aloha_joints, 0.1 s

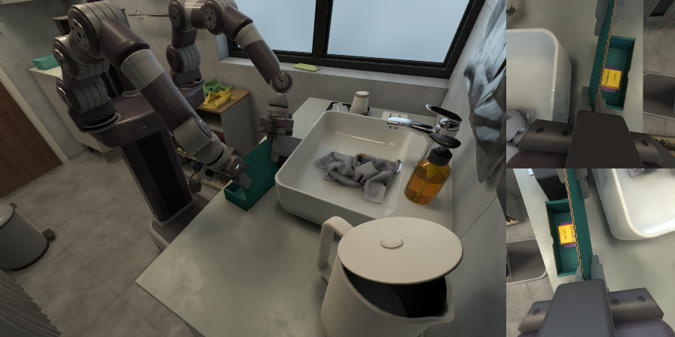R joints -5 47 8 86 46 36 -125, 558 -52 100, 15 44 -89, 99 0 17, 7. L joints 0 28 49 57 46 44 -126, 558 81 103, 18 -50 -85, -98 -2 -20, 10. Torso joints 695. Base. Camera 911 -390 559, -52 56 -64, 77 63 -7
[0.007, 0.490, 0.862, 0.993, 0.802, 0.765, -2.194, 0.11, -0.084, 0.817, 0.148, 1.498, 0.808, 0.628, -2.184, 0.08, 0.695, 0.000, 0.000, 0.000]

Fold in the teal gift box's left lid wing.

[0.006, 0.487, 0.864, 0.994, 0.804, 0.763, -2.196, 0.08, -0.084, 0.816, 0.149, 1.498, 0.810, 0.627, -2.185, 0.07, 0.695, 0.000, 0.000, 0.000]
